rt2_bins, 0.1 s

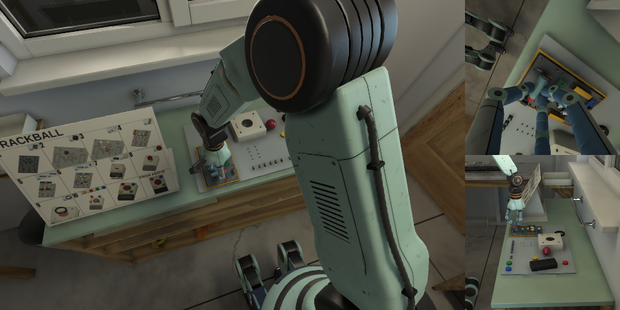R 402 134 55, 0 0 -100, 100 7 0, 8, tips 0 -23 147, 6 2 147, -6 3 148. Base. Head -17 57. Camera 45 189 698, 52 -16 -84, -30 -95 0

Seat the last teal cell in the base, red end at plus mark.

0 126 128 127 127 127 126 255 128 128 128 128 128 128 128 128 128 128 128 128 128 128
